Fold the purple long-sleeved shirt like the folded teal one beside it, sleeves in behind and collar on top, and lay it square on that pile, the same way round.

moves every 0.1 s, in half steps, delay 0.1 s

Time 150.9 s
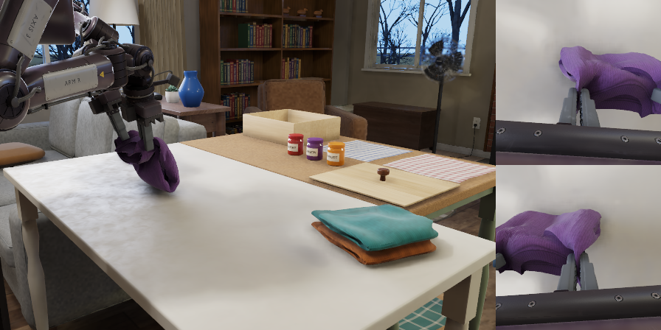C515 R441559520503596528565520426005e403519422 L420559546535594503557481420005e364479611

R513484508502500499500e500510522 L512484511
R508490504 L508490504502500499500
hold
hold
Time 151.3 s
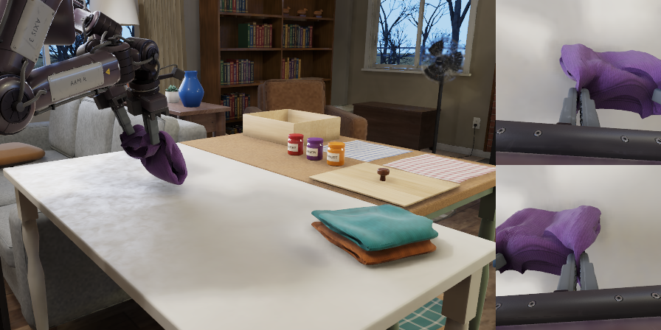C515 R443556521503596529565520426005e402520425 L422556547536593504557482420005e365478611

hold
hold
hold
R497500499
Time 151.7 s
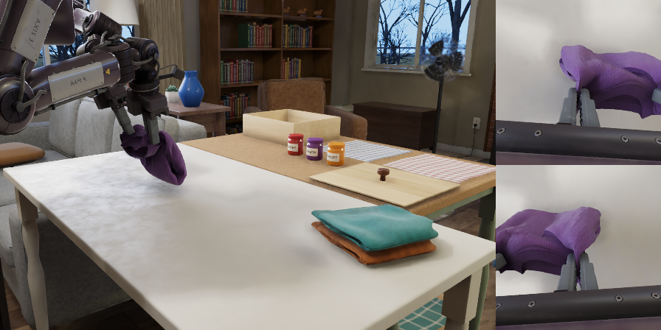C515 R443556521503596529565520426005e402520425 L422556547536593504557482420005e365478611

hold
hold
hold
hold
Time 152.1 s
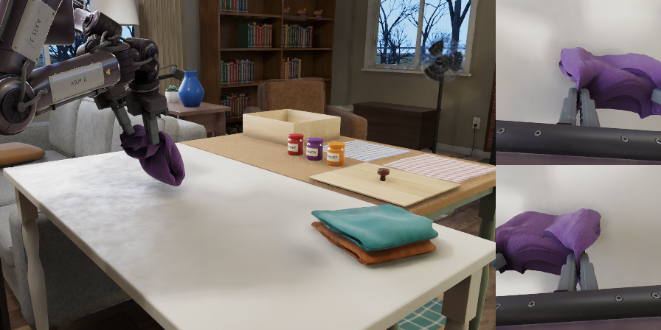C515 R442557521503596529565520426005e403521425 L422556547536593504557482420005e365478611

R499494498e499494503 L499494498e500492500
R499482498e499482503 L499482498e500480500
R499468498e499468503 L499466498e500466500
R498454497e502462503 L498454497e503458501
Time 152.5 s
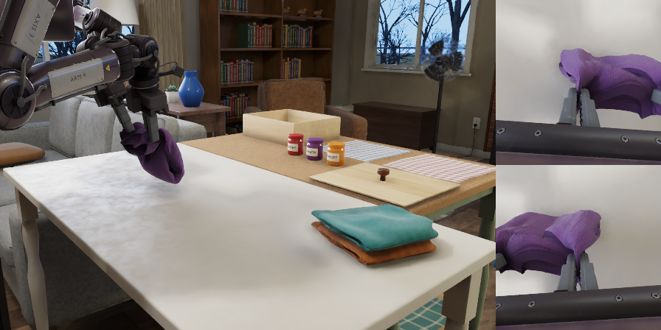C515 R442554521503596529565520426005e403519425 L422554547536593504558482420005e365476611

R498448497e504462502 L498448497e504456499
R499452498e503464505 L499450498e503458501
R499458498e501464504 L499456498e500460500
R499460498e499462506 L499462498e500462500
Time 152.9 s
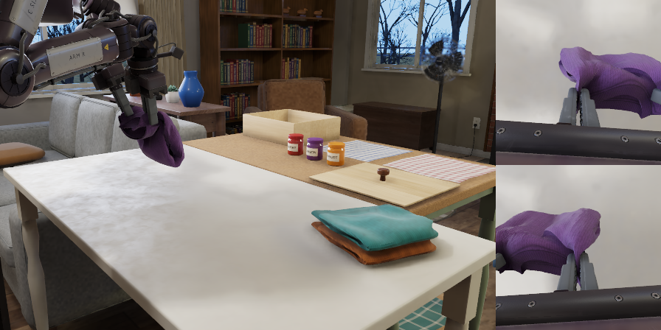C515 R442543521503596529565520426005e403510425 L422543547536593504557482420005e366466611

R499462498e498462504 L499464498e500462500
R499464498e499462503 L499462498e498462501
R499462498e499462503 L499460498e498462501
R499462498e499462503 L499462498e498462501
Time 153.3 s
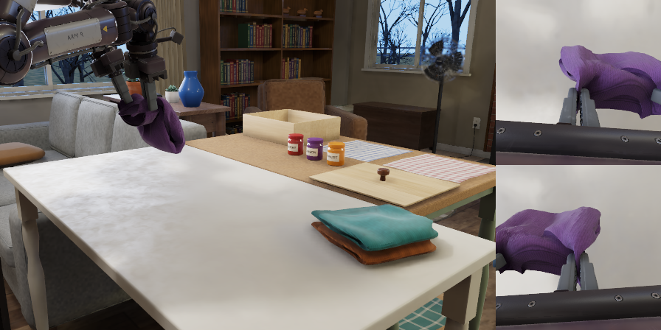C515 R442535521503596529565520426005e403502425 L422535547536593504557482420005e366458611

R499468498e497462502 L499470498e497464499
R499482498e497468502 L499482498e494474499
hold
hold
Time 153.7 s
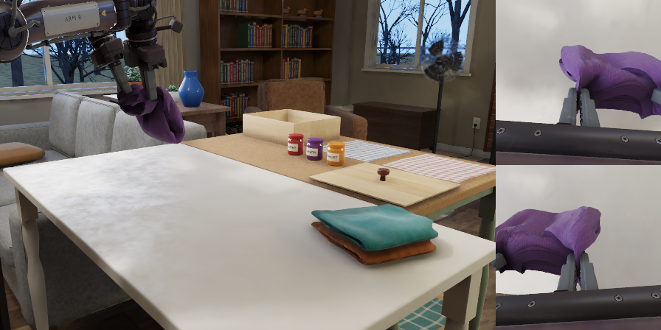C515 R442530521503596529565520426005e403493425 L422530547536593504557482420005e365450611

hold
hold
hold
hold
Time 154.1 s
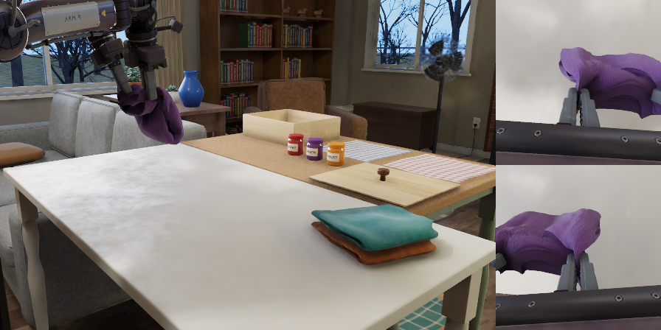C515 R442530521503596529565520426005e403493425 L422530547536593504558482420005e365450611

hold
hold
hold
hold
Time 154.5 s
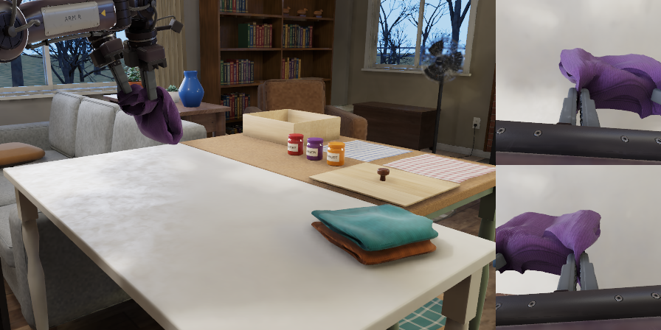C515 R442530521503596529565520426005e403493425 L422530547536593504557482420005e365450611

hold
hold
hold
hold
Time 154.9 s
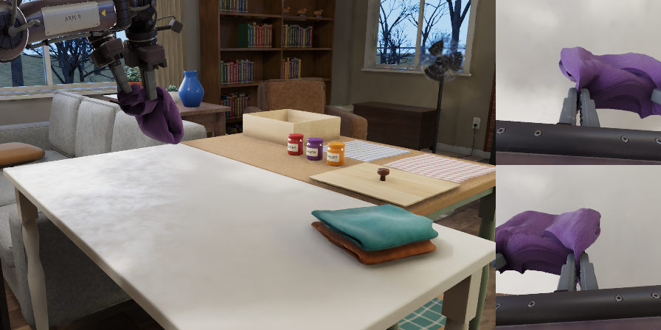C515 R442530521503596529565520426005e403493425 L422530547536593504557482420005e365450611

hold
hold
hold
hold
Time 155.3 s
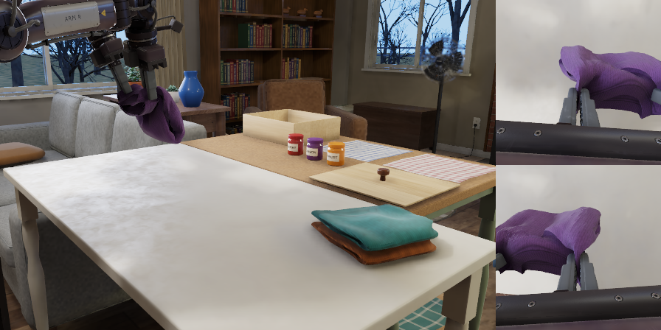C515 R442530521503596529565520426005e403493425 L422529547536593504557482420005e365450611

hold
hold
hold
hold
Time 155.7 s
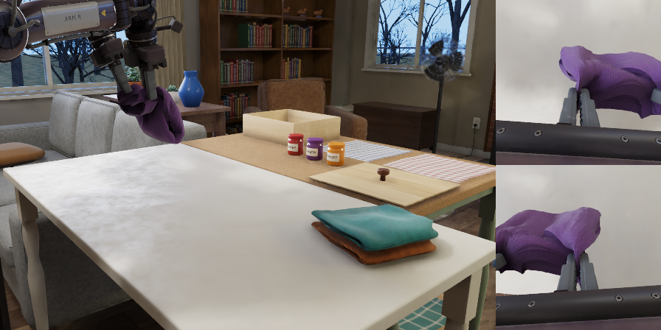C515 R442530521503596529565520426005e403493425 L422529547536593504557482420005e365450611

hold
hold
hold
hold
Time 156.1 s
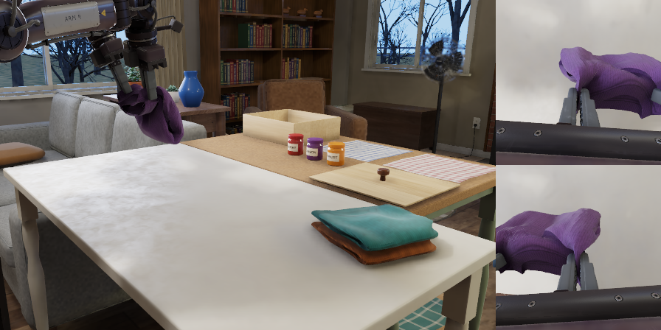C515 R442530521503596529565520426005e403493425 L422529547536593504557482420005e365450611

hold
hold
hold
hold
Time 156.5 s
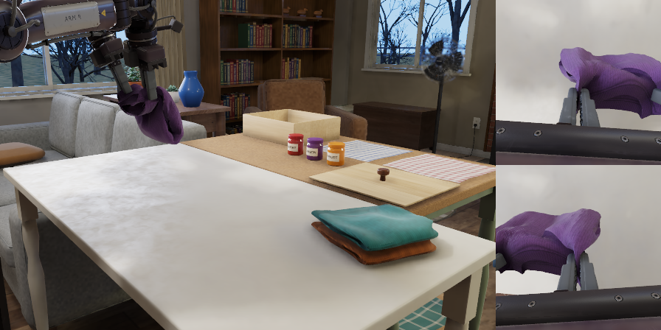C515 R442530521503596529565520426005e403493425 L422529547536593504557482420005e365450611

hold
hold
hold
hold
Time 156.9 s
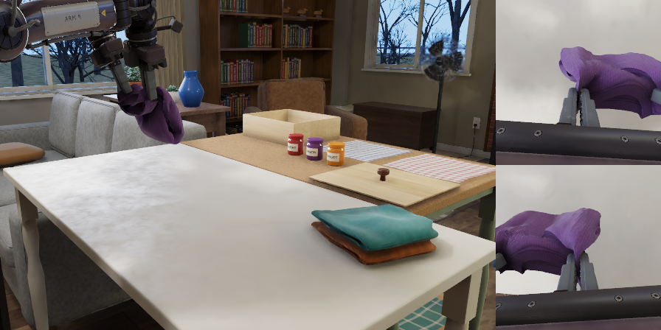C515 R442530521503596529565520426005e403493425 L422529547536593504557482420005e365450611

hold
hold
Re485500510
Re476500514
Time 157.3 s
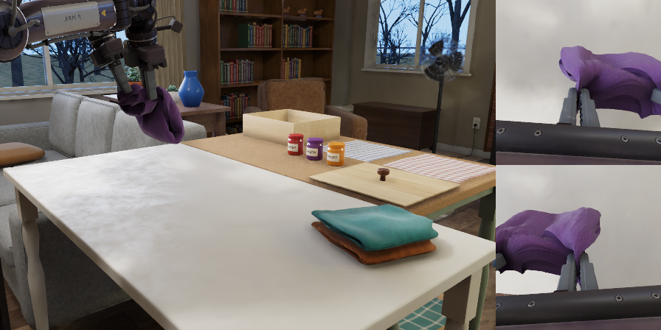C515 R442530521503596529565520426005e403493425 L422529547536593504557482420005e365450611

Re477500515
Re479500516
hold
hold
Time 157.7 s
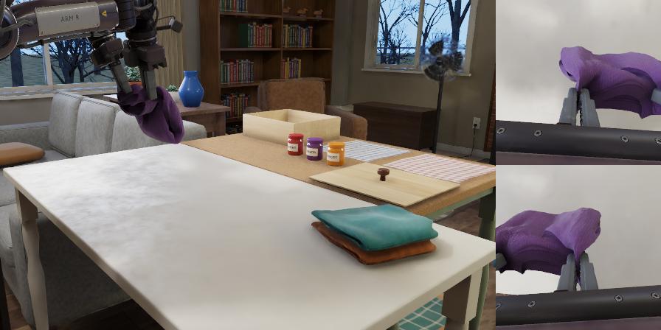C515 R442530521503596529565520426005e398493427 L422529547536593504557482420005e365451611

hold
B501498498
B503492490
B507483477
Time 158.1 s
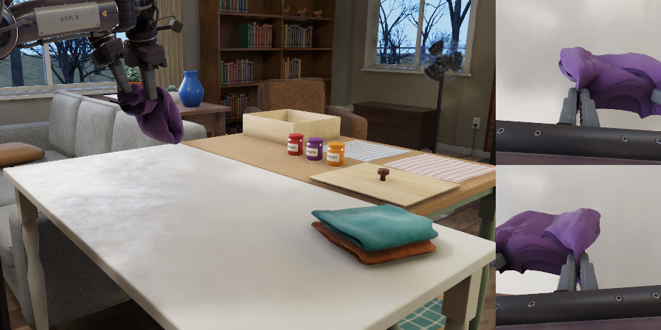C515 R443530521504596529564520426005e398493428 L422529547536593504557482420005e366451611

B510473464
B513464454
B516456444
B518451436
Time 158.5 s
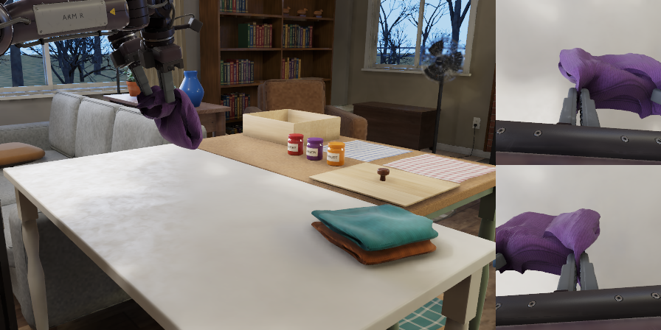C515 R461530502507596528553520418005e402493416 L445530530536593499545482413005e399451601

B519447431
B519443427
B520442425
B519443425
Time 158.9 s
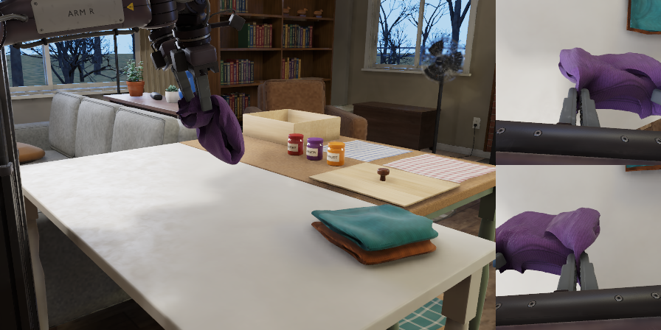C515 R484530467513596525534520408005e408493396 L474530499535593491525482405005e445451579

B519445428
B518448433
B516454440
B514461449
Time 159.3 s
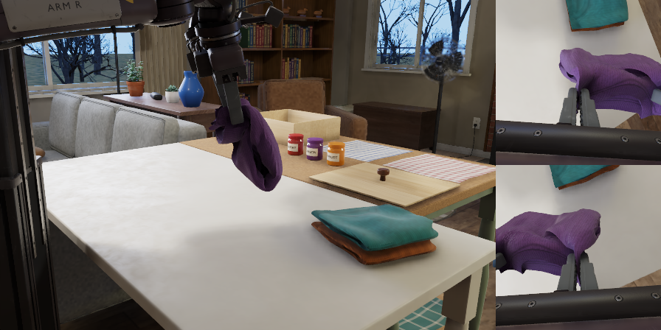C515 R498530430518596523514520403005e409493377 L495530463532593484505482402005e483451548

B512469459
B509477470
B505487482
hold
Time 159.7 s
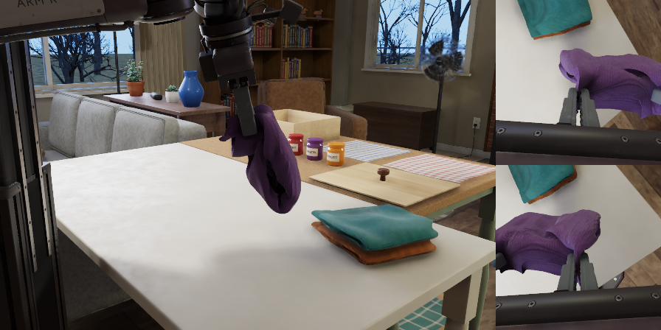C515 R502530413520596521505520402005e408493368 L502529446530593482495482402005e496451533

hold
hold
hold
hold
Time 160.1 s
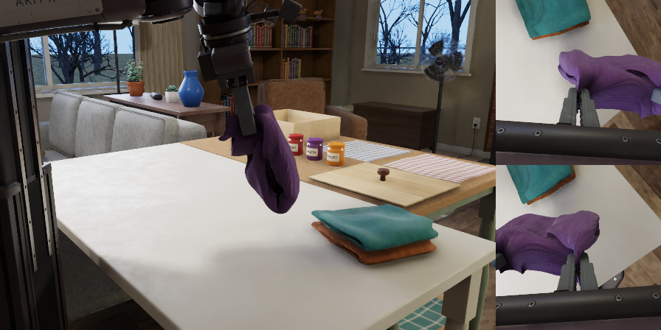C515 R501530414521596520505520402005e408493368 L501529447531593481495481402005e498451532

hold
hold
hold
hold
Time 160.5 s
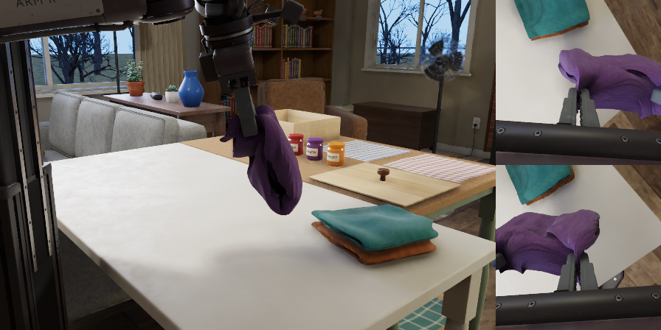C515 R502530413520596520504520402005e408493368 L502530446530593481495482402005e498451531

hold
hold
hold
hold
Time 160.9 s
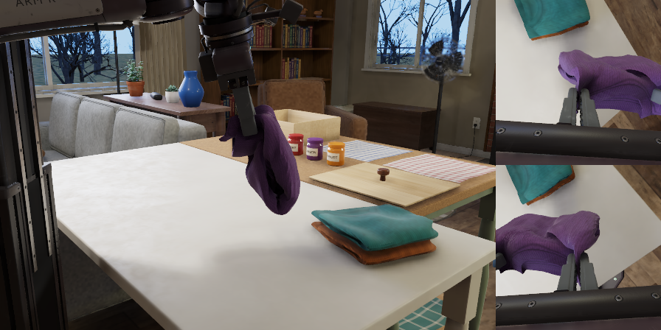C515 R502530413521596520504520402005e408493368 L502529446530593481495482402005e498451531

hold
hold
hold
hold
hold
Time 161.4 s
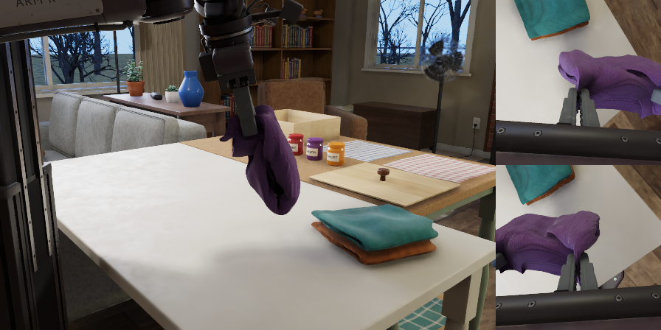C515 R502530413521596520504520402005e408493368 L502529446530593481495482402005e498451531

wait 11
R503498501500504500500 L507500500500504500500
R508498502501508502500 L517500503502508499500
R512498504503508501500 L522498505502510499500
R515498505503510501500 L522498505500510500500
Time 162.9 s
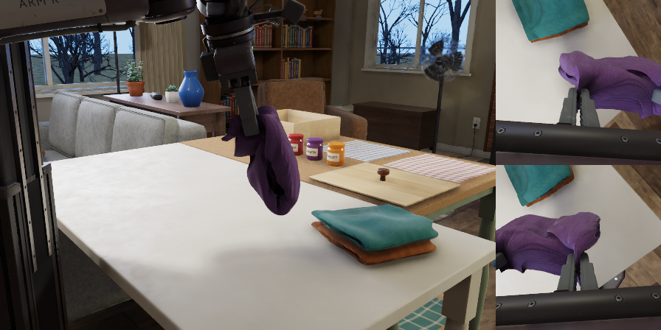C515 R503530413520596520502520402005e409494368 L504530446530593481492482402005e497450533

R515500505501510502500 L525498505500510500500
R516500506501510502500 L528498506502510499500
R518498505503512501500 L532498505502510499500
R520498506503512501500 L535498506502512499500
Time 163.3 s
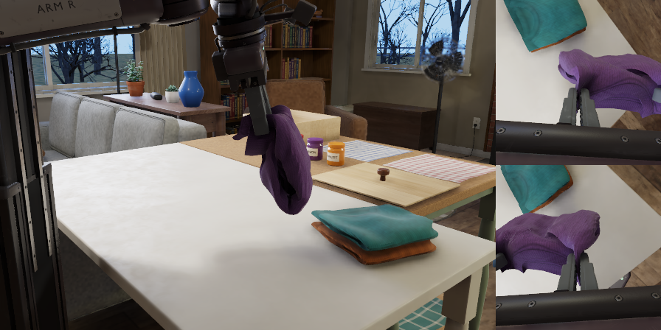C515 R506530415521596520495521402005e413496370 L510530448528594479485483403005e496447536

R522498507503514501500 L537498505502514499500
R521498510503514501500 L537498505503514501500
R522500507503514501500 L539498505503514501500e506484501
R524498508503516501500 L542500506502516499500e504484499
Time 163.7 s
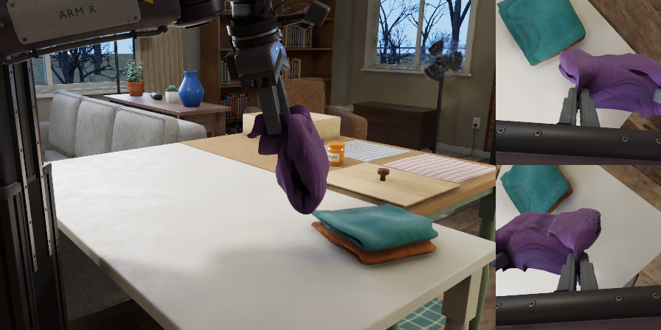C515 R511530417522596520485523404005e418498371 L518530449526594478475484404005e495445537

R524498511503518501500 L542500506502516499500
R524498511503518501500 L544498505503516501500
R524500511504518499500 L545496504503518501500
R524500511504518499500 L545498504502518499500
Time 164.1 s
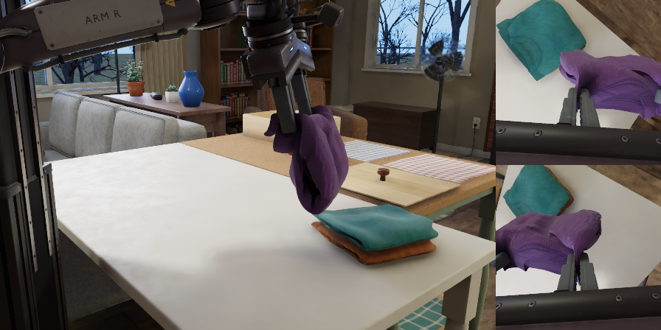C515 R517530419524595519473525407005e425500370 L528530451523594476464485408005e496443537

R527498511504518499500 L545498504502518499500
R527498511506520501500 L545498504502520499500
R526498514504520502500 L547498502503520498500
R526498514503520501500 L547498502503520498500e520486480
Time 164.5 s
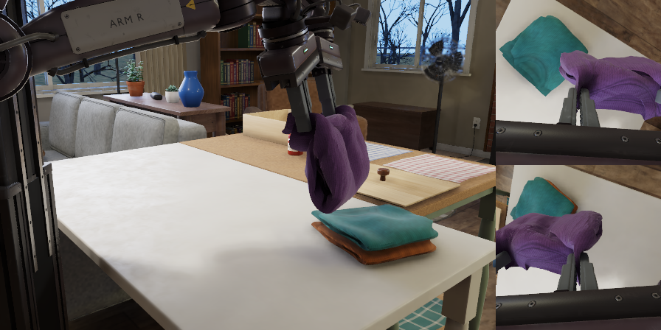C515 R524530422526595519460528413005e432502371 L539530452519595474451487414005e498441535

R526498514504520499500 L546496501503520501500
R525498512504520499500 L545496499503520501500
R526498514504520499500 L544498502503520498500
R526498514504520499500 L544498502503520498500
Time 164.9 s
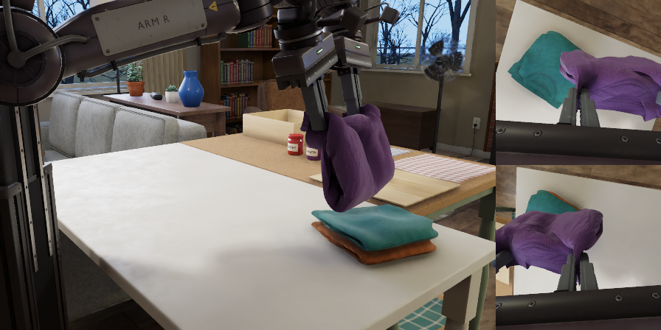C515 R530530425528595517447530421005e440502371 L550530452515595474439488422005e502439530

R524498515504522499500 L543498500502520499500
R524498515504522499500 L542498499502520499500
R526498514504520499500 L542498499502520499500
R524498515506520498500 L539498498503520498500
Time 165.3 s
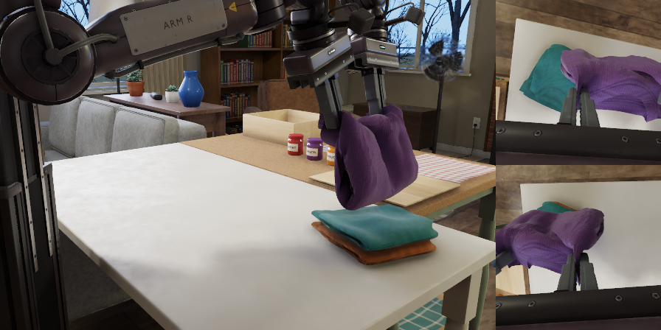C515 R536530429531594515435532431005e447502371 L560530453512596473427490432005e506438525

R522498515506520498500 L537498497503518498500
R522498515503518498500 L537496497502518499500
R522496515503518498500 L535496498502518499500
R520498513504518499500 L532498498503518498500
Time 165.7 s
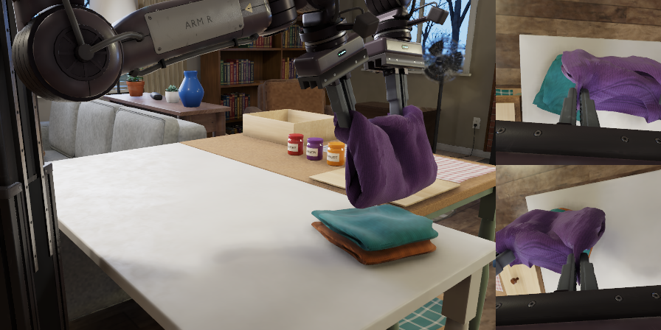C515 R542530433534593514426535442005e454502372 L569530452508596473418491443005e510437517

R520498513504518499500 L531498496503518498500e520488451
R519498514503516498500 L528498496502516499500
R517498511503516498500 L526496495502514499500
R514498510503516498500 L521498496502514499500
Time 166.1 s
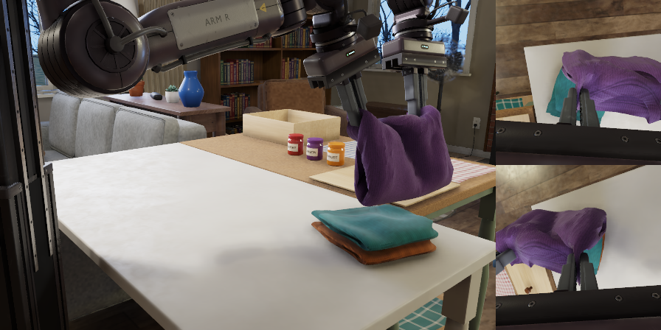C515 R547530436536593512420537453005e460500374 L577530452505596474411493454005e514435508

R514496510502514499500 L519498497502514499500
R514498510502512499500 L518498498502512499500
R513498508502510499500 L516498499502510499500
R509498506502508499500 L512498497502508499500
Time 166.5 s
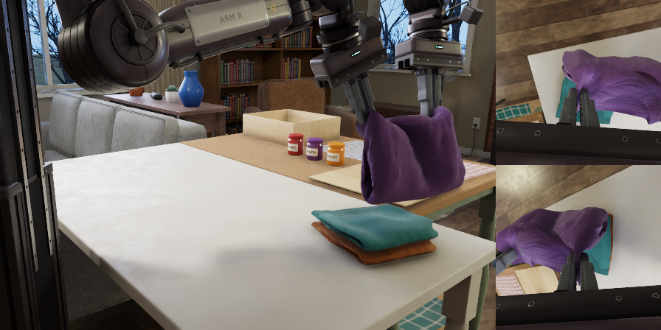C515 R551530438538592509416539463005e465499375 L582530451503597474407493463005e516435500

L503496498500506500500
L497496499
hold
hold
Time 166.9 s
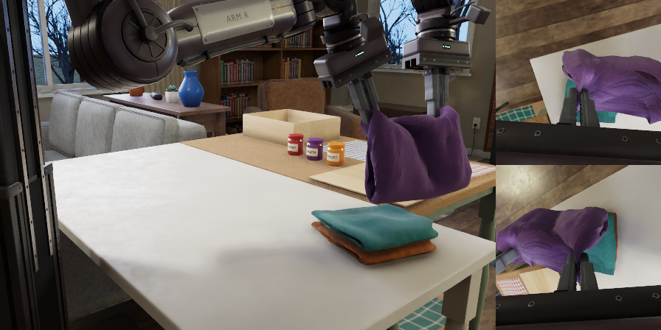C515 R553530439539592509414539466005e466499376 L584530451502597475406493467005e517435496

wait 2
L494498499
R497498499
L494496499
R497498499500502500500 L494496499
